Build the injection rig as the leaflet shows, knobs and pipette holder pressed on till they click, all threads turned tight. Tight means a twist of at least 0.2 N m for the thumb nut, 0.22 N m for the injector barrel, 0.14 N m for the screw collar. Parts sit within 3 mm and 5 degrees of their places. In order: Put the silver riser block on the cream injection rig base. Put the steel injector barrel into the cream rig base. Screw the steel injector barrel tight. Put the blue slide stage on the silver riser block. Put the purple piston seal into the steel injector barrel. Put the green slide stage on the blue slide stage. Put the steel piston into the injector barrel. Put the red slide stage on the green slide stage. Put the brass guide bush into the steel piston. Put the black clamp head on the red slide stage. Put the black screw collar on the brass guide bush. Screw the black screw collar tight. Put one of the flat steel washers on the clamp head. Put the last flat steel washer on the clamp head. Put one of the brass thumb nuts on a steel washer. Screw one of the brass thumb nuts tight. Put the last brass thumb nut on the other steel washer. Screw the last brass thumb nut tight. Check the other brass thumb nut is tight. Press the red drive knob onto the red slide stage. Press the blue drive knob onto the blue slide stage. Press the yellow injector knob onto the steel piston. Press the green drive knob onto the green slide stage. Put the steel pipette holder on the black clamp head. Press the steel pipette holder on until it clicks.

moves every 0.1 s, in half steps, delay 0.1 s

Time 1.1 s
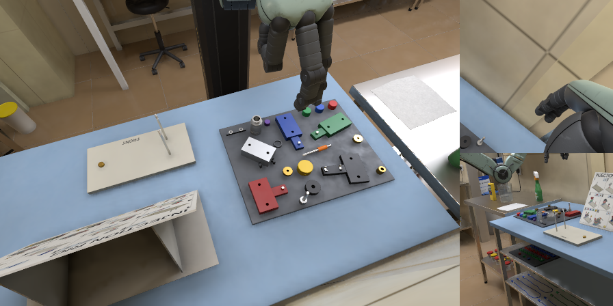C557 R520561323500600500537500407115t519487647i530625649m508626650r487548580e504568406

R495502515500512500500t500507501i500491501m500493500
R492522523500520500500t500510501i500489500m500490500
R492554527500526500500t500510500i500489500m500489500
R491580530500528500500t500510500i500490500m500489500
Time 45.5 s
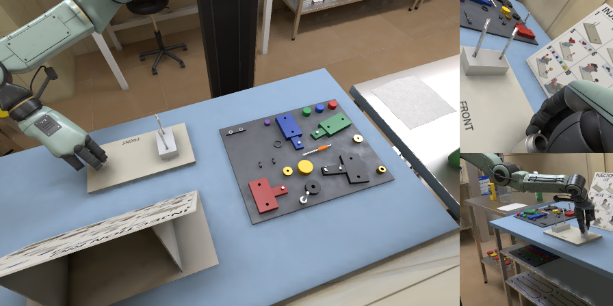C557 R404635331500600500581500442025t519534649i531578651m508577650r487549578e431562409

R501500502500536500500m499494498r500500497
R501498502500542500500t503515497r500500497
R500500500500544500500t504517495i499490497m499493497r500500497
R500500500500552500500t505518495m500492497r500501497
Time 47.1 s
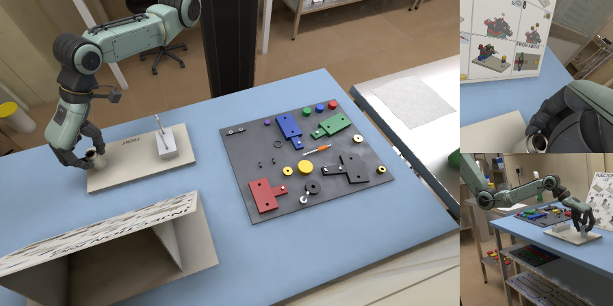C557 R404635332500600499430500428023t518535649i531578651m508576650r487552568e463591431

R503500497503564501500
R503500497503564501500
R503500497503564501500
R503500497503568501500
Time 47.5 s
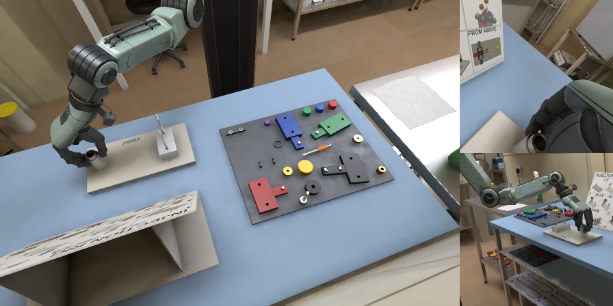C557 R404635332500600499405500470023t518535649i531578651m508576650r487552568e465588423

R502500495502570499500
R502500495502568499500
R502500495504566498500t506519494i498488496
R500500496504562498500
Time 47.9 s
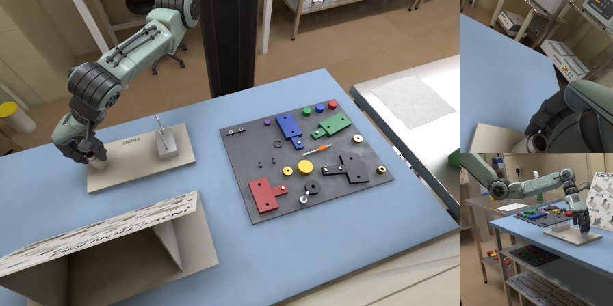C557 R405635331500600499403500522023t518535649i531578651m508576650r487552568e463578409

R500500496502550499500
R500500496502538499500
R500500496502532499500
R500500496502530499500
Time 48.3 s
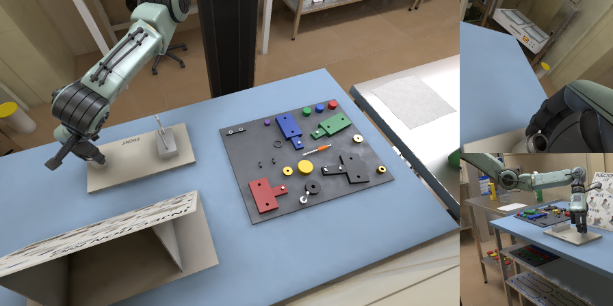C557 R405635331500600499417500556023t518535649i531578650m508576650r487552568e460567398

R500500496501530497500
R500500496501530497500
R500500496502522499500
hold
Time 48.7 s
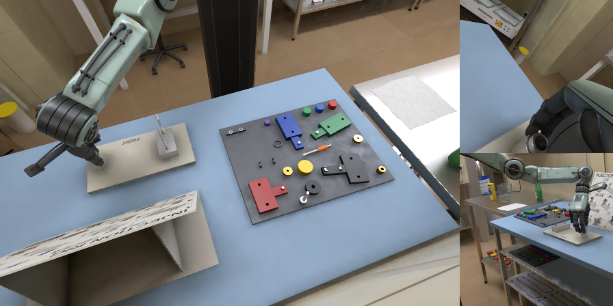C557 R405635331500600500432500573023t518535649i531578650m508576650r487552568e456555389

hold
hold
R499500498499498498500t505514497i499491498m500495498
R499500498499496498500t501504499i500498499m500498499
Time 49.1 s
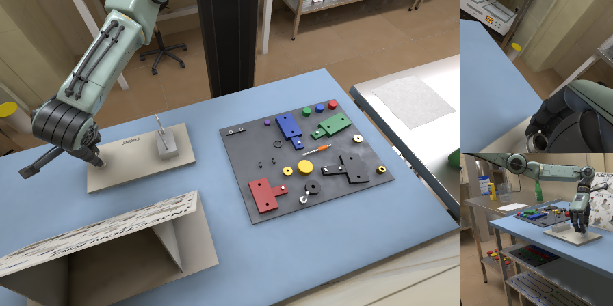C557 R405635331500600500433500575023t518535649i531578650m508576650r487552568e456555389

R499500498500494500500t500499500i500501500m500501500
R499500498500494500500
R501500497502494499500i500501500m500501500
R501500497502490499500t500499500m500501500
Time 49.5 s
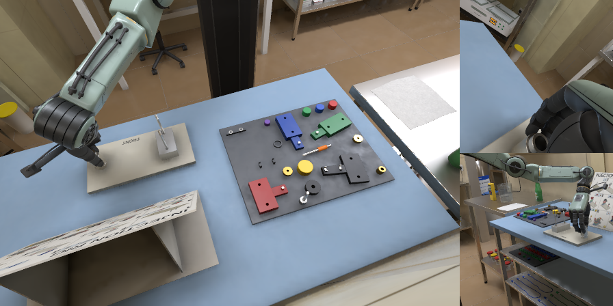C557 R405635331500600500431500572027t518533649i531580650m508578650r487552568e457557391

R499500498499478498500t500497500i500503500m500503500
R500500500499466498500t501494500i499505500m500506500r500498504
R503500501500460500500t501496500i499504500m501506500r500499506
R503502501500460500500i500501500r500499506
